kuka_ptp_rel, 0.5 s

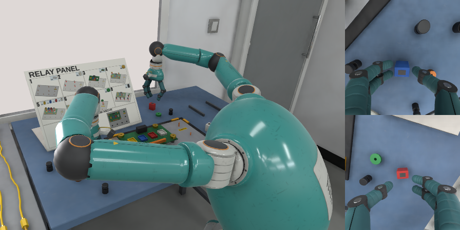R joints 110 82 -65 92 100 -98 45, 547 -327 71, 0 1 -100, 99 -14 0, 37, tips 0 -28 145, 12 26 146, -12 27 146. L joints 118 73 -77 106 101 -89 -14, 509 199 32, 0 0 -100, -28 96 0, 37, tips 0 27 145, 12 -26 147, -12 -26 147. Torso joints 351. Base. Camera -17 804 623, 33 -82 -46, -91 -41 8

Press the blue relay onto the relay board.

R: PTP_REL {A1 -0.01, A2 -0.02, A3 -0.02, A4 -0.05, A5 -0.01, A6 0.01, A7 -0.04}
R: GRIP(36.7)
L: PTP_REL {A1 0.00, A2 -0.04, A3 -0.01, A4 -0.05, A5 -0.01, A6 -0.01, A7 -0.01}
L: GRIP(24.9)
L: SET_thumb({thumb_x 0.0, thumb_y -5.9, thumb_z -0.5})
L: SET_index({index_x 0.0, index_y 6.4, index_z -0.5})
L: SET_middle({middle_x 0.0, middle_y 5.3, middle_z -0.4})
